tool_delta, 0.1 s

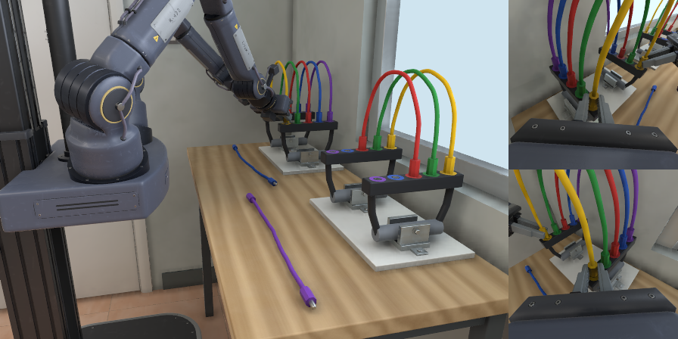R 92 206 1216, 47 49 73, 84 0 -54, 15. L 46 208 1420, 73 51 -46, -54 0 -84, 15. Base. Camera 376, 0 30 96, 100 1 0

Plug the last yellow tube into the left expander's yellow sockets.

R477499510501495501485 L479502511500497499485 B500500500
